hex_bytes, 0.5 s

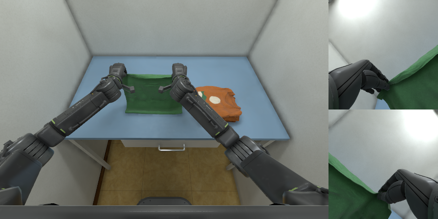R 52 474 548, 0 79 61, 1 -61 79, 0, tips 12 33 105, 14 43 105, 4 40 106, -10 38 102, -23 40 92. L -190 473 548, 0 79 62, 1 62 -79, 0, tips 12 -33 106, 17 -45 106, 4 -44 108, -10 -38 102, -24 -40 92. Base. Head 0 54. Camera 1499, 0 82 58, 100 0 0

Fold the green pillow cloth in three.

7FE7A5961800800800FFF8008008008008008008008008008008008008008008007F9852956800800800FF5800800800800800800800800800800800800800800800800800800800800
